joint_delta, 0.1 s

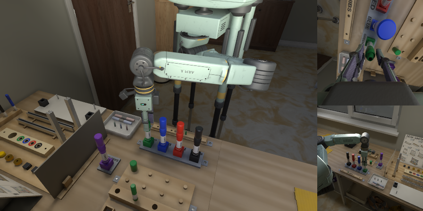R joints -65 100 75 119 73 98 2, 629 23 869, 0 0 -100, 86 51 0, 32. Torso joints 562. Base. Camera 1020 357 1355, -64 -46 -62, -57 82 -2

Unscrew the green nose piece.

R500498499500500502795500
